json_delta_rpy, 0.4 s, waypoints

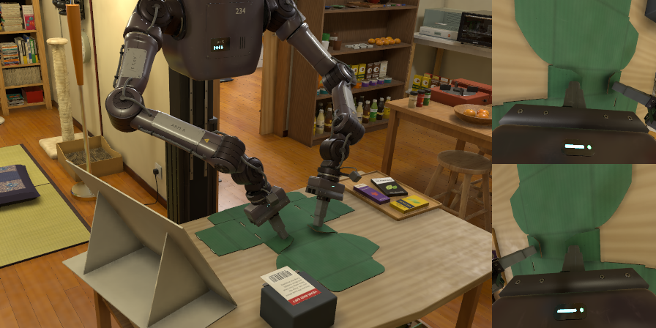R 529 -70 790, 27 41 -87, -2 -90 -43, 0. L 531 56 789, 25 -41 -88, -1 -91 42, 0. Base. Camera 1417 -823 1494, -75 53 -40, 56 83 3

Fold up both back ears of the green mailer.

{"right": {"position": {"x": -0.7, "y": -1.0, "z": -0.9}, "rotation": {"roll": -0.1, "pitch": 0.1, "yaw": 0.0}}, "left": {"position": {"x": 0.2, "y": -0.6, "z": -0.8}, "rotation": {"roll": 0.1, "pitch": 0.0, "yaw": 0.0}}}
